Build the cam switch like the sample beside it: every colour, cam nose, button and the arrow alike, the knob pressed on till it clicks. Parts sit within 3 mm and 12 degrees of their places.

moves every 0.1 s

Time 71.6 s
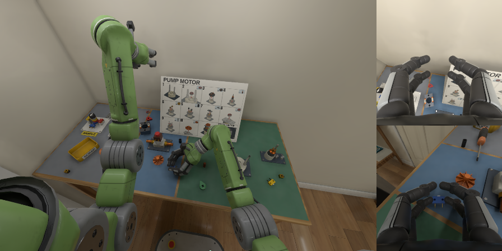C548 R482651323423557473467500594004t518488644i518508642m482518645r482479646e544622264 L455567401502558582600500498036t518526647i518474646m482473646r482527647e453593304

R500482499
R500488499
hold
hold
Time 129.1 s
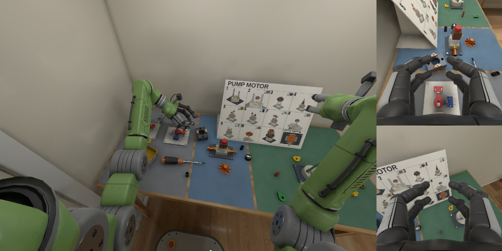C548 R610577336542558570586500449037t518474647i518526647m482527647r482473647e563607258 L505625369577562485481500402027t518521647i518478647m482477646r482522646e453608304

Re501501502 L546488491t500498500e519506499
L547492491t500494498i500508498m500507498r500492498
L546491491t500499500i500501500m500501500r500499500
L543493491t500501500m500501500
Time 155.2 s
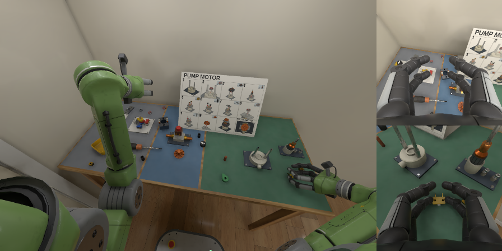C548 R613651316462564566587500550007t518488644i518511643m482519646r482479646e568625243 L454579369501557582600500498037t518526647i518473647m482473647r482527647e452611282

hold
Rt500493503i500509504m500498501r500504500
R500499499r500505501
R500494499r500505500
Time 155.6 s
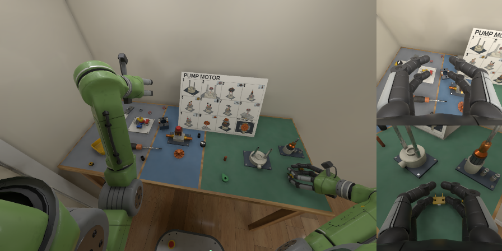C548 R613650316462564567587500550012t518485646i518513645m482520647r482479647e568625243 L454579369501557582600500498037t518526647i518473647m482473647r482527647e452611282

R500488499m500496499r500507499
R499483499m500495499
R499482499m500494498r500507498
R499488499m500493498r500507498
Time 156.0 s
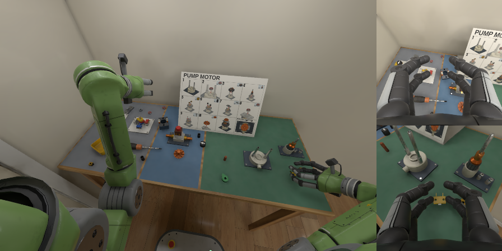C548 R613644316462564566587500550017t518483647i518517647m482521648r482480648e569622243 L454579369501557582600500498037t518526647i518473647m482473647r482527647e452611282

Rr500508498
R500499500m500492498
R500499500m500491497r500509497
hold
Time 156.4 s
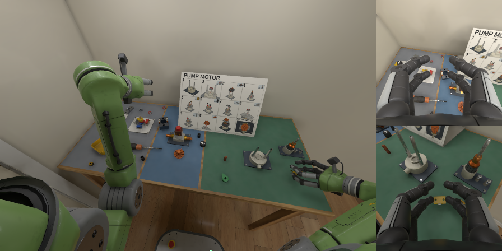C548 R613643316462564566587500550017t518483647i518517647m482520648r482480648e569622244 L454579369501557582600500498037t518526647i518473647m482473647r482527647e452611282

Rm500490497r500510497
R499494500m500490497
R498485503500498500500m500489496r500511496
R495478511500496500500
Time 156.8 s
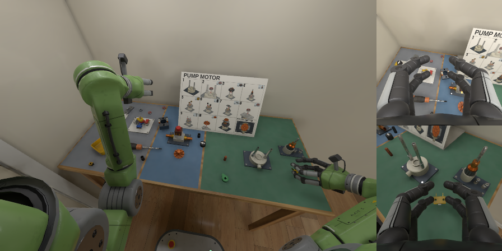C548 R613639317461564566586500551017t518483647i518517647m482520647r482481647e570620244 L454579369501557582600500498037t518526647i518473647m482473647r482527647e452611282

R491475519500495500500m500488496
R487473527500495500500r500512496
R483471533500495500500m500487496
R479472536500495500500
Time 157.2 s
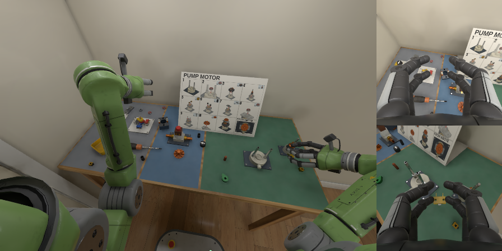C548 R607628330456565562581500558017t518483647i518517647m482520647r482481647e574615250 L454579369501557582600500498037t518526647i518473647m482473647r482527647e452611282

R476474536500495500500m500486495r500513495
R472478535500496500500e502494520
R468481534501496500500m500485495r500514495e499497518
R464487531501496500500r500514495e494500516 Le500500500
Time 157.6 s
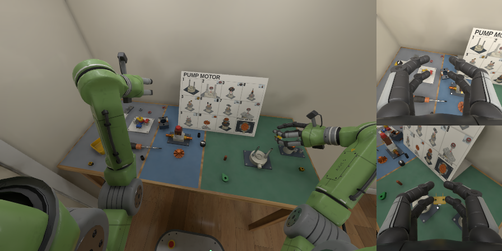C548 R594618346451565559577500564017t518483647i518517647m482520647r482481647e575610259 L454578369501557582600500498037t518526647i518473647m482473647r482527647e452610282

R459494528501497500500m500484495r500515495
R456504522501497500500m500484494r500515494
R456512517501496500500m500483494
R458517513500496500500r500516494
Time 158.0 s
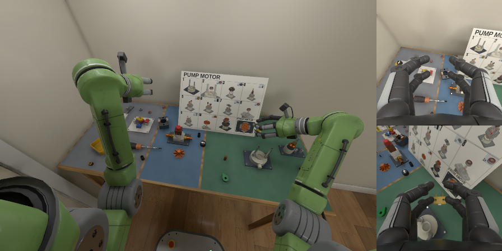C548 R576621356449565556574500568017t518483647i518517647m482520647r482481647e569612263 L454578369501557582600500498037t518526647i518473647m482473647r482527647e452610281

R462519509500496500500m500482494
R468518506501497501500r500517494
R474515505501497501500m500481493
R483510503500498500500
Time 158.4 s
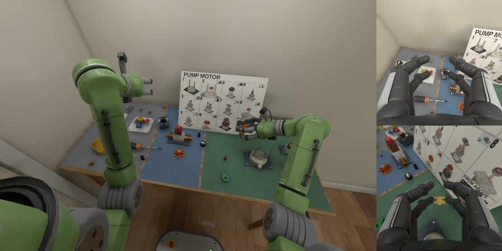C548 R562629359446565554570500571017t518483647i518517647m482519647r482481647e564617262 L454578369501557582600500498037t518526647i518473647m482473647r482527647e452610281

R493504500r500518494
Rm500480493
Rr500519493
R500499499m500480492
Rm500480492
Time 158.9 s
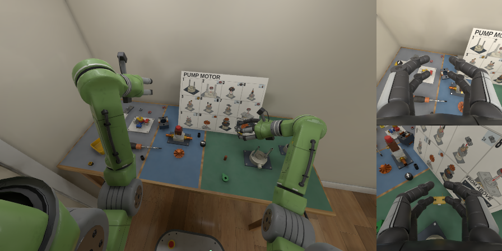C548 R562629359446565554570500571017t518483647i518517647m482519647r482480647e563618262 L454578369501557582600500498037t518526647i518473647m482473647r482527647e452610281

Rm500479492r500520492
Rr500521492 B502507500
B504519500
B507532499
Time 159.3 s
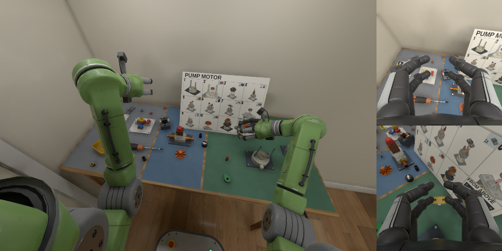C548 R560629360445564554570500571017t518483647i518517647m482519647r482480647e562618262 L453577369501557582600501498037t518526647i518473647m482473647r482527647e451610282

Rm500478491r500522491 B510543499
B512552499
Rr500523491 B513558499
Rm500477491 B513559499
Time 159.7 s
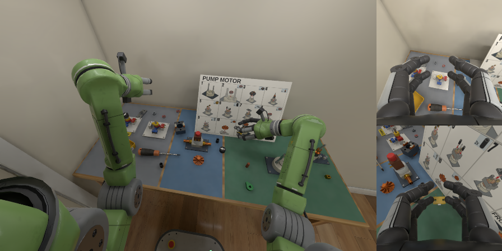C548 R561629359446565553570500571017t518483647i518517647m482519647r482481647e566618261 L454578369501557582600500498037t518526647i518473647m482473647r482527647e455610280

Rr500524491 B513558499
Rm500477490 B512554499
Rr500524490 B511548500
Rm500476490r500525490 B509538500
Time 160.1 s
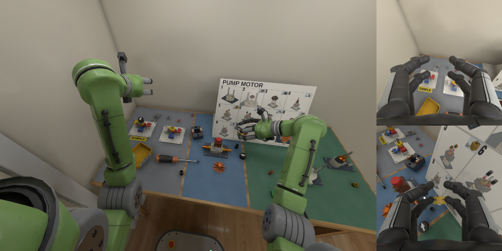C548 R562629359446565554570500571017t518483647i518517647m482519647r482481647e566618261 L454578369502557582600500498037t518526647i518473647m482473647r482527647e455610280

B506526500
Rr500525489 B503513500
Rm500475490r500526489
Rm500475489
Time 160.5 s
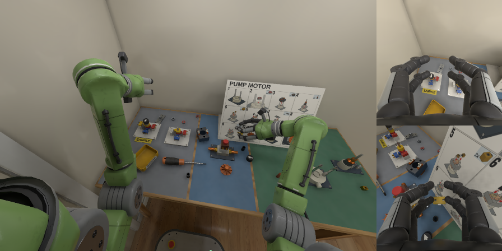C548 R562629359446565554570500571017t518483647i518517647m482519647r482481647e564618261 L455578368502557582600500498037t518526647i518473647m482473647r482527647e453610281

hold
Rr500527488
Rm500474489
hold
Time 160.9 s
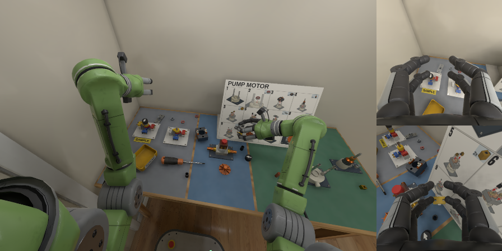C548 R562629359446565554570500571017t518483647i518517647m482519647r482481647e563618262 L454578369501557582600500498037t518526647i518473647m482473647r482527647e452610281

Rr500528488
Rm500473488
Rr500528487
hold
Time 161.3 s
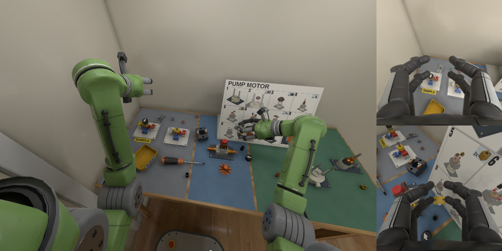C548 R561629359446565554570500571017t518483647i518517647m482519647r482481647e563618262 L454578369501557582600500498037t518526647i518473647m482473647r482527647e452610281

Rr500529487
hold
R499497499m500472487r500529486e500494499
R496490500500497500500e501490503
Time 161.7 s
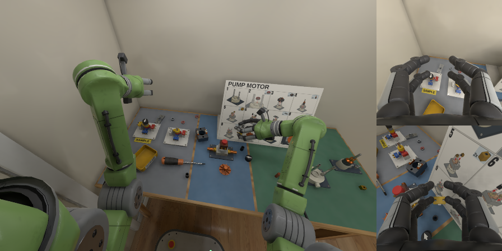C548 R561630359445565553570500572017t518483647i518517647m482519647r482481647e563618262 L454579369501557582600500498037t518526647i518473647m482473647r482527647e452611281

R490484502500494500500r500530486e502490510
R479483506500493500500m500471487
R469485509500492500500
R459489510500492500500m500471486r500530485
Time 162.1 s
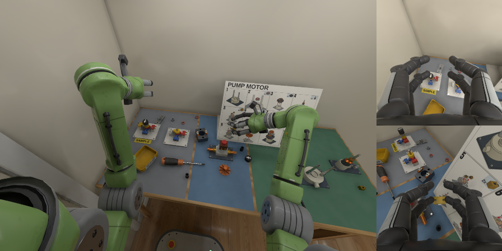C548 R551624362440565547561500579017t518483647i518517647m482519647r482481647e563614267 L454580369501557582600500498037t518526647i518473647m482473647r482527647e452612281

R453493510500492500500m500470486r500531485
R451497509501491500500
R451498508501491500500
R451500506500491501500
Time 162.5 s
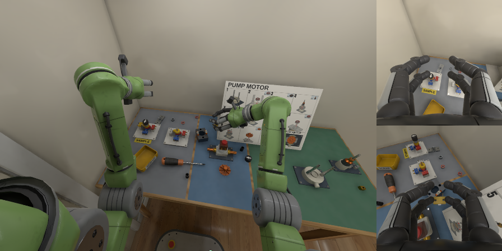C548 R529623367434565538550500586017t518483647i518517647m482519647r482481647e557612272 L454579369501557582600500498037t518526647i518473647m482473647r482527647e452611281

R451500506500491501500m500469485r500532485
R451501506501491500500
R452501505501491500500r500532484
R451502504500491501500
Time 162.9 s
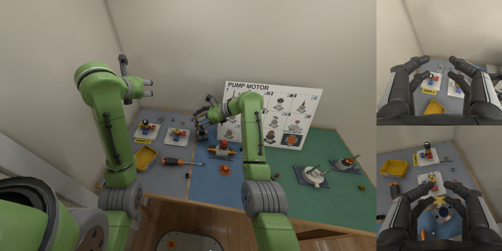C548 R507623370429565529538500593017t518483647i518517647m482519647r482481647e551611278 L454579369501557582600500498037t518526647i518473647m482473647r482527647e452611281

R451502505500492501500m500468485r500533484
R452504505501492500500m500468484
R453506505501492500500
R455510505500492500500r500533483
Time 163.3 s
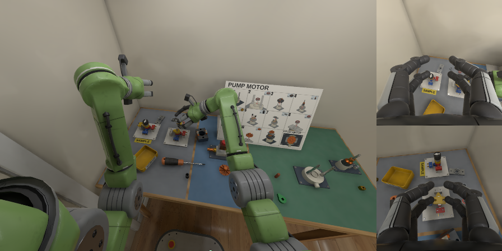C548 R486626372426565519525500597017t518483647i518517647m482519647r482481647e543608286 L454579369501557582600500498037t518526647i518473647m482473647r482527647e452611281

R460514505500493501500m500467484e483499517 Le500500500
R473519504501495501500r500534483
R486522502501497500500m500467483
R495519500
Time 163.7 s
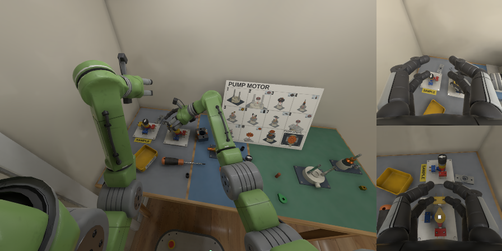C548 R475634374425565514518500598017t518483647i518517647m482519647r482481647e538607291 L454579369501557582600500498037t518526647i518473647m482473647r482527647e453610280

R500515499m500466483
R502507499
Rm500466482r500535482
R501500499
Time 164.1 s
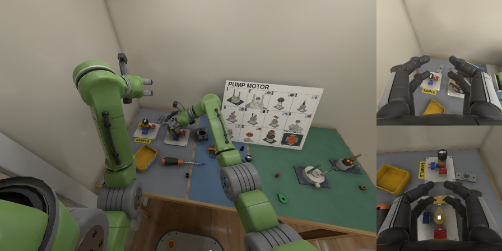C548 R475637374425564514518500598017t518483647i518517647m482519647r482481647e538609290 L454579369501557582600500498037t518526647i518473647m482473647r482527647e452611280

Rm500465482
Rr500536482
hold
R502498498
Rm500464481r500536481
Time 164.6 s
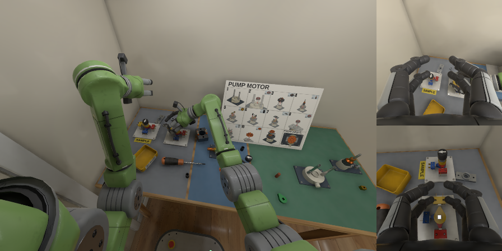C548 R476637374425564514519500598017t518483647i518517647m482519647r482481647e538609290 L454579369501557582600500498037t518526647i518473647m482473647r482527647e452611280

hold
hold
R500501499500499500500
R500504499
R500505499500499501500
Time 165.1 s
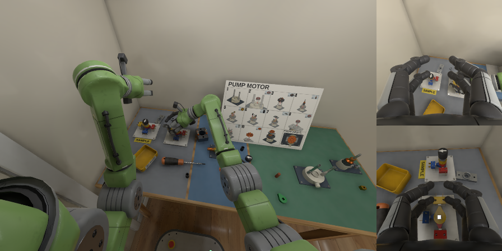C548 R475638374425564513518500598017t518483647i518517647m482519647r482481647e538609290 L454579369501557582600500498037t518526647i518473647m482473647r482527647e453611280

R500504499
R501503499
R501503499
Rm500464480
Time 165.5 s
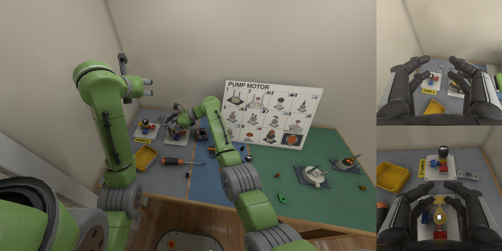C548 R475640374424564513517500599017t518483647i518517647m482519647r482481647e538610290 L454579369501557582600500498037t518526647i518473647m482473647r482527647e452611280

hold
hold
R500502499
R500506499
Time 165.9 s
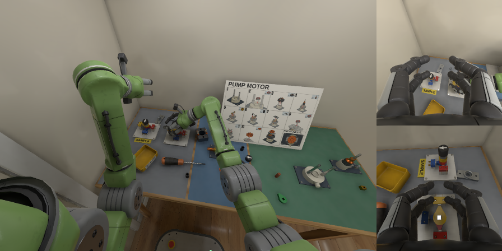C548 R475641374424564513517500599017t518483647i518517647m482518647r482481647e538610290 L454579369501557582600500498037t518526647i518473647m482473647r482527647e452611280

hold
R501501499r500536480
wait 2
Rt500494500i500506500m500469483r500531482
Rt500490500i500510500m500474485r500527485
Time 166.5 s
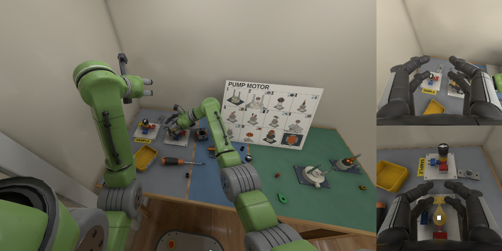C548 R475641374424564513517500599023t518480647i518519647m482518646r482481646e538611290 L454579369501557582600500498037t518526647i518473647m482473647r482527647e453611280

Rm500475485r500525485
Rm500477487r500524487
Rm500478488r500523488
Rm500480490r500522489
Rm500481491r500520490
Rm500482492r500519491
Rm500483493r500518492
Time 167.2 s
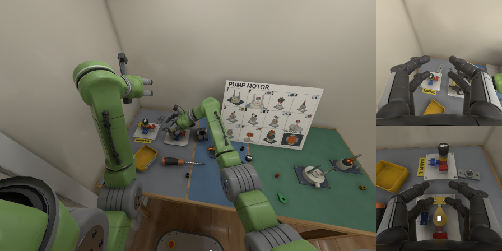C548 R475642374424564513517500599037t518473647i518526647m482519644r482480644e538611290 L454579369501557582600500498037t518526647i518473647m482473647r482527647e453611280

Rm500484494r500517493
Rm500485495r500516494
Rm500487495r500514495
Rm500488496r500513496
Rm500489497r500512496
Rm500490497r500511497
Rm500492498r500510497
Rm500493498r500509498
Rm500494499r500508498
Rm500495499r500506499
Rm500497500r500505499
Rm500498500r500504499
Rm500499500r500503499
Rm500500499r500502499
Rm500501500r500501500
Rm500502500r500500499
Rm500503501r500499500
Rm500504501r500498500
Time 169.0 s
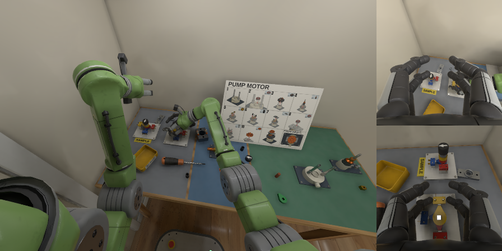C548 R475642374424564513517500599037t518473647i518526647m482523646r482478645e538611290 L454579369501557582600500498037t518526647i518473647m482473647r482527647e452611280

Rm500504501r500498501
Rr500497501
Rr500497501
Rr500497501
hold
Rr500499500
hold
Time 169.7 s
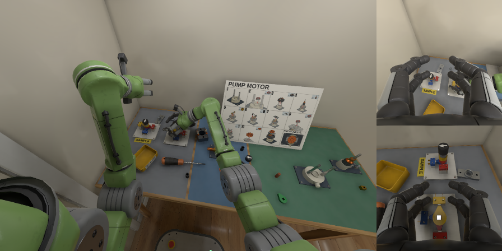C548 R475642374424564513517500599037t518473647i518526647m482526647r482474647e538611290 L454579369501557582600500498037t518526647i518473647m482473647r482527647e452611280

R501494499
R501485499
R500475500500501500500
R500467502500504500500
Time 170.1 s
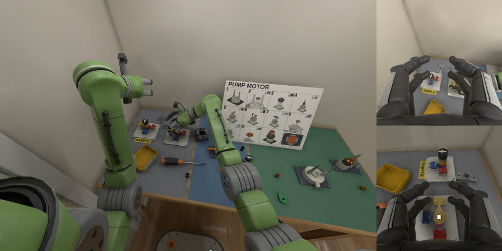C548 R475636374424564514518500598037t518473647i518526647m482526647r482474647e538609291 L454579369501557582600500498037t518526647i518473647m482473647r482527647e452611280

R500472508500508501500
R499484518501513502500
R499496524501516502500
R499504525501518502500
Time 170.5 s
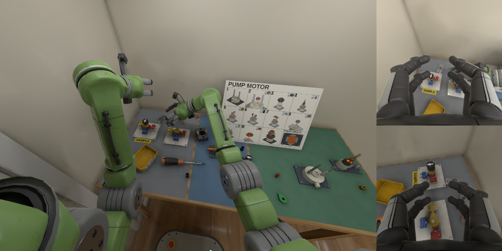C548 R475628382427562527535500594037t518473647i518526647m482526647r482474647e537607291 L454579369501557582600500498037t518526647i518473647m482473647r482527647e452611280

R500508526501519502500
R500511526502518502500
R501512526502518502500
R501514526502518502500
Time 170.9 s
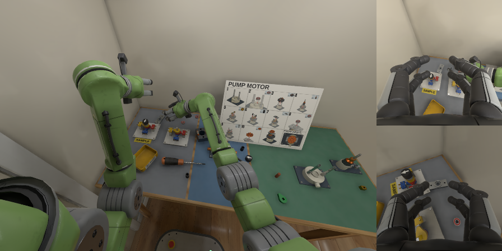C548 R475633394435560546558501581037t518473647i518527647m482526647r482474647e535609291 L454579369501557582600500498037t518526647i518473647m482473647r482527647e453611280

R501515523502516501500
R501516517502514501500
R500515510502511501500
R500513504502508501500
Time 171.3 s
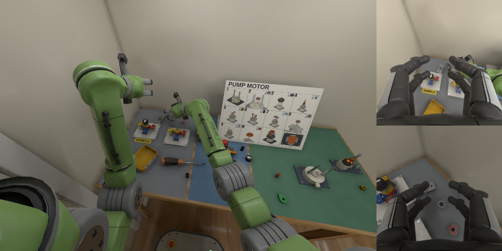C548 R476639403444558560573500568037t518473647i518527647m482526647r482474647e532611291 L454579369501557582600500498037t518526647i518473647m482473647r482527647e453611280

R501509501501505500500
R501504499
hold
hold
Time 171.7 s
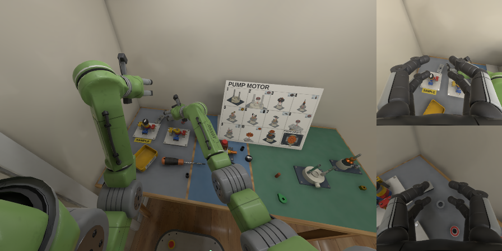C548 R476642403447557562576500565037t518473647i518527647m482526647r482474647e532612290 L454579369501557582600500498037t518526647i518473647m482473647r482527647e453611280

hold
R502506499
R503512499500501500500
R503516499
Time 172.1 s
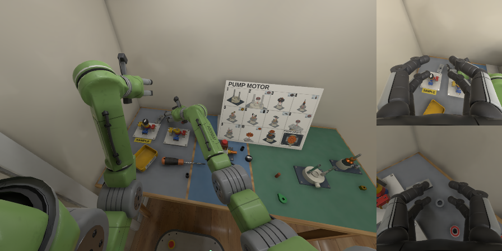C548 R476645403448557563577500564037t518473647i518527647m482526647r482474647e532613290 L454579369501557582600500498037t518526647i518473647m482473647r482527647e453611280

R502516499
R501513499
R501507499
R501503498
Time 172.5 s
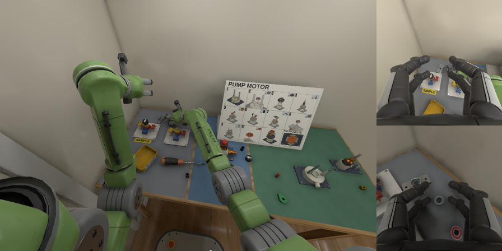C548 R476650403447557563577500564037t518473647i518527647m482526646r482474647e532615290 L454579369501557582600500498037t518526647i518473647m482473647r482527647e453611280

hold
hold
Rt500503500i500497500m500498500r500503500
Rt500509500i500491500m500492500r500508500
Rt500512500i500488500m500488500r500512500
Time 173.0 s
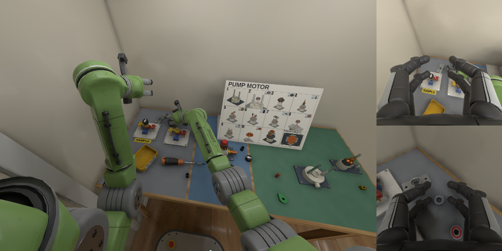C548 R477650403448557563577500564027t518479647i518522647m482524647r482478647e532615290 L454579369501557582600500498037t518526647i518473647m482473647r482527647e452611280

Rt500503499i500496499m500495499r500504499
Rt500506498i500491497m500489497r500510497
Rt500509497i500486495m500485495r500514495
Rt500510497
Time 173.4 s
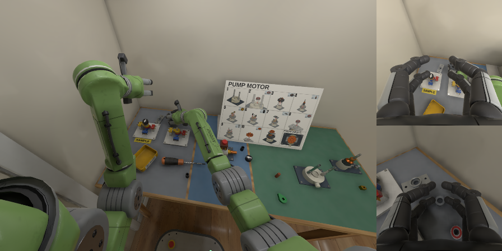C548 R477650403448557563577500564004t518489645i518509643m482518646r482485646e532615290 L454579369501557582600500498037t518526647i518473647m482473647r482527647e453611280

hold
Ri500497499
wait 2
Rt500498501i500503501m500490497r500508497
Rt500495502i500507503m500495499r500503499
Rt500497501i500505502m500493498r500505498
Rt500502499i500498499m500488496r500511496
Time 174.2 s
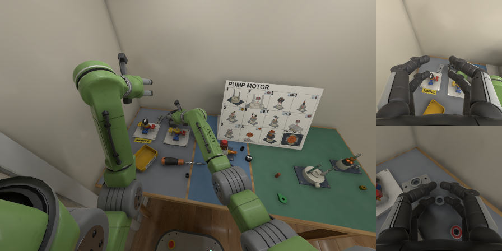C548 R477650403448557563577500564006t518488645i518510644m482518646r482484646e532615290 L454579369501557582600500498037t518526647i518473647m482473647r482527647e452611280

R500500499t500505498i500494497m500486495r500513495
R500495499
R500488498i500497499r500512496
R500482498t500501500
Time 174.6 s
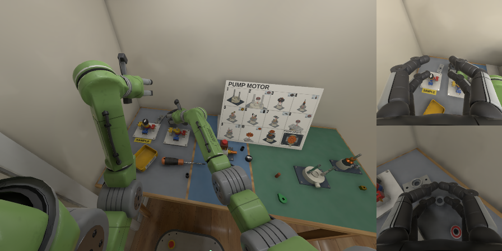C548 R477648403448557563577500564000t518492643i518506642m482517646r482484646e532614290 L454579369501557582600500498037t518526647i518473647m482473647r482527647e453611280

R501481499
R501487499
hold
hold
